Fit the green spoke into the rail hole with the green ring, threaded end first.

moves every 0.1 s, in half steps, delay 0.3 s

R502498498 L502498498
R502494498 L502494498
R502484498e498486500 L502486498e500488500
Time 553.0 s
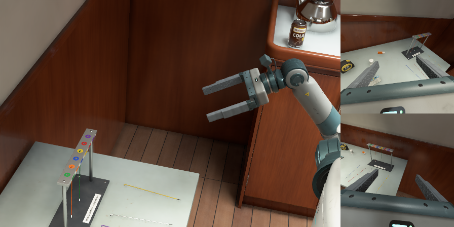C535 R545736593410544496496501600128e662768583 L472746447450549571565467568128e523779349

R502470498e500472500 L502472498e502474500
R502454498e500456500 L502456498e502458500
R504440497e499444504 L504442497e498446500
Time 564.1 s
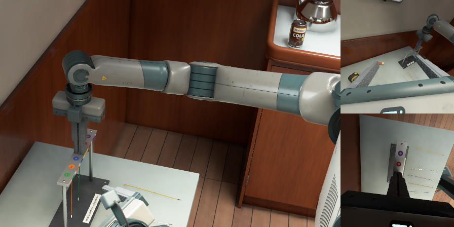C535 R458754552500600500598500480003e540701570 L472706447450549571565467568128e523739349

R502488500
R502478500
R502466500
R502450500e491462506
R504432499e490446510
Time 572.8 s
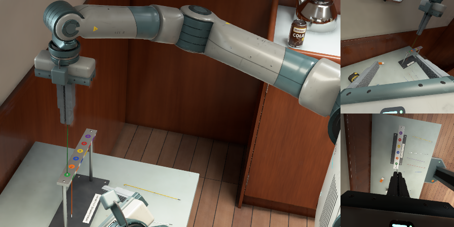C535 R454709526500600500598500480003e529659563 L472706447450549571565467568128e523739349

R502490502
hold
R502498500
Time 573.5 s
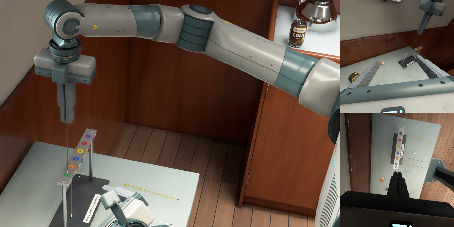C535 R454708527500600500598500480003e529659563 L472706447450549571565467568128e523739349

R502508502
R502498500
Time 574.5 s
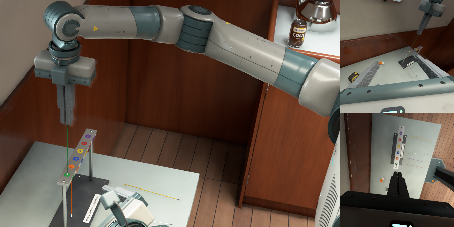C535 R454709527500600500598500480003e529659563 L472706447450549571565467568128e523739349

R502490502
R502494502
R502500500
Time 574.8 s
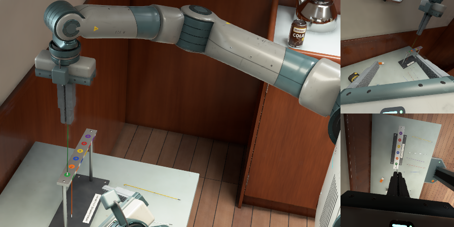C535 R454709527500600500598500480003e529659563 L472706447450549571565467568128e523739349

R502504500
R502508500
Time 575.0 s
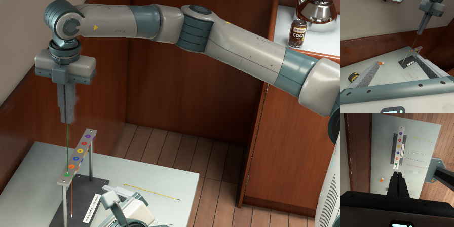C535 R454708527500600500598500480003e529659563 L472706447450549571565467568128e523739349

R504508501
R504508501
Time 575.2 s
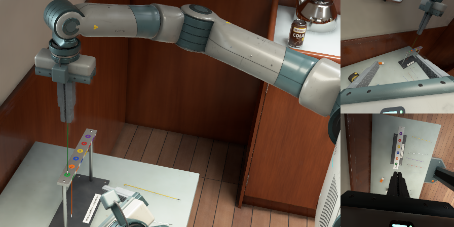C535 R454708527500600500598500480003e529659563 L472706447450549571565467568128e523739349

hold
hold
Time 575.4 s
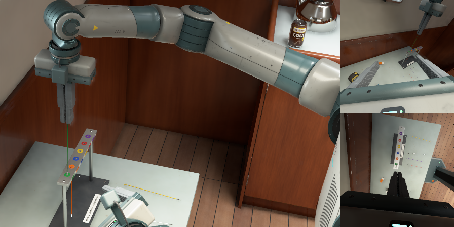C535 R454709527500600500598500480003e529659563 L472706447450549571565467568128e523739349

R502500500
hold
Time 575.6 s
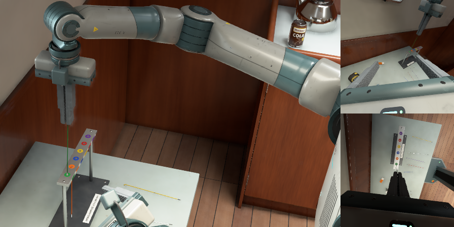C535 R454710527500600500598500480003e529659563 L472706447450549571565467568128e523739349

hold
hold
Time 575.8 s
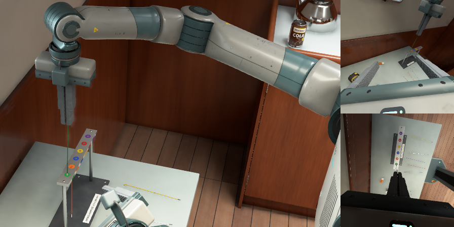C535 R454710527500600500598500480003e529660564 L472706447450549571565467568128e523739349

R504516499
R502536500
R502570500
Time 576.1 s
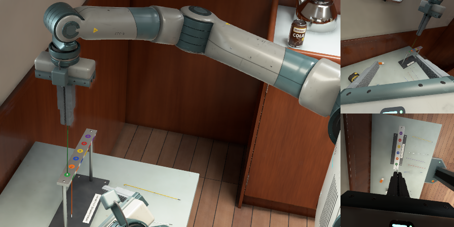C535 R454710527500600500598500480003e529660563 L472706447450549571565467568128e523739349

R500596500
R500618500
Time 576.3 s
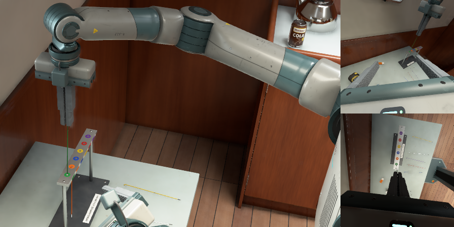C535 R454711527500600500598500480003e529660563 L472706447450549571565467568128e523739349

R500630500
R500628500
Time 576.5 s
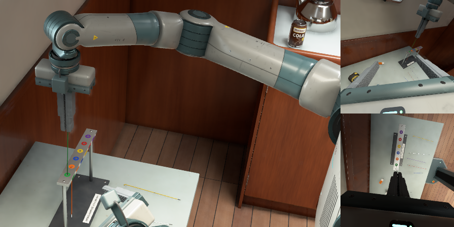C535 R454717527500600501598500480003e529662564 L472706447450549571565467568128e523739349

R500620500
R500602498
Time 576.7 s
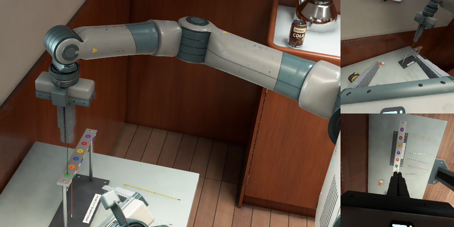C535 R453726527500600501598500480003e529667564 L472706447450549571565467568128e523739349

R500584498
R502562500
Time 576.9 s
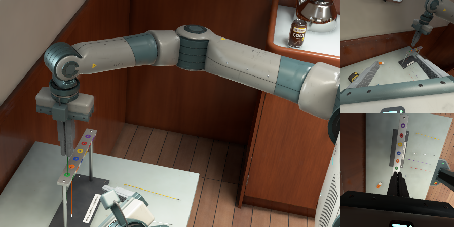C535 R453737527500600501598500480003e530673564 L472706447450549571565467568128e523739349

R502544500
R502528500
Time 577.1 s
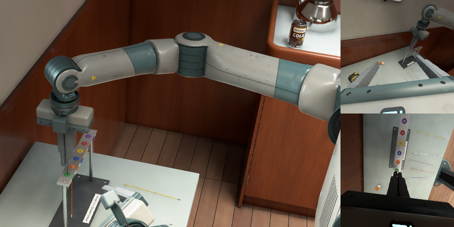C535 R453745527500600500598500480003e530677564 L472706447450549571565467568128e523739349

R502516500
hold
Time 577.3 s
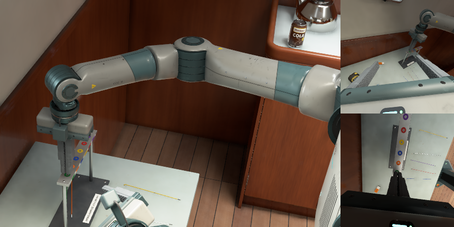C535 R453750527500600500598500480003e530681564 L472706447450549571565467568128e523739349

hold
hold
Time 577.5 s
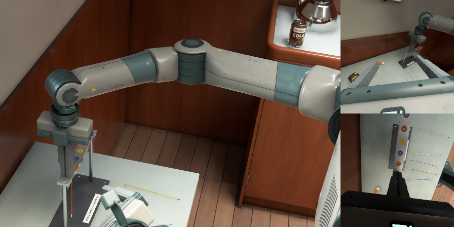C535 R453753527500600500598500480003e530682563 L472706447450549571565467568128e523739349

hold
R504498499500500500517
